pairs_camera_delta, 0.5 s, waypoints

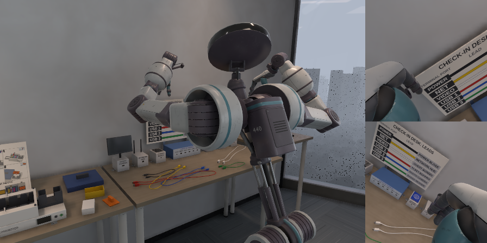R 506 -173 1541, -1 98 18, -56 -15 81, 115, tips 21 -14 152, 28 129 154, 6 114 154. L -131 -196 1623, 0 98 18, 56 15 -81, 85, tips 22 14 152, 22 -129 153, 8 -54 93. Base. Camera 1425, 0 -98 -18

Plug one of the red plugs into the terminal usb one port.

R: position x=+0 y=+0 z=+0 grip=-30 thumb thumb_x=+0 thumb_y=+0 thumb_z=+0 index index_x=-5 index_y=+0 index_z=-1 middle middle_x=+3 middle_y=-61 middle_z=-59 | L: position x=+0 y=+0 z=+0 grip=+1 thumb thumb_x=+0 thumb_y=+0 thumb_z=+0 index index_x=+0 index_y=+0 index_z=+0 middle middle_x=+0 middle_y=+0 middle_z=+0 | base forward=+0 left=+0 turn_left=+0.0
